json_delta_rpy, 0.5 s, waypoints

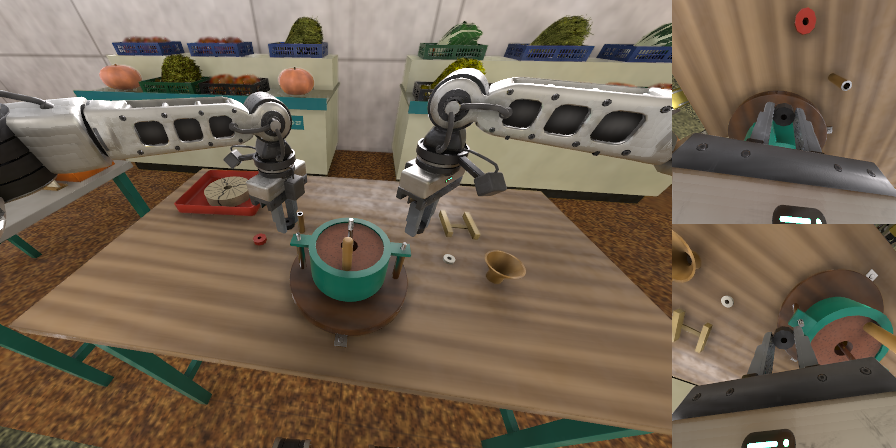R 446 -128 162, 0 0 -100, -68 74 0, 27. L 479 131 127, 0 0 -100, 91 -41 0, 28. Base. Head 3 41. Camera 124 5 438, 75 5 -66, 6 -100 0

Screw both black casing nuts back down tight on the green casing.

{"right": {"position": {"x": -17.5, "y": 20.0, "z": -0.4}, "rotation": {"roll": -0.1, "pitch": 0.2, "yaw": 11.7}, "grip": 0.00}, "left": {"position": {"x": -21.8, "y": -18.5, "z": 34.8}, "rotation": {"roll": 0.0, "pitch": 0.2, "yaw": 20.0}, "grip": 0.00}}
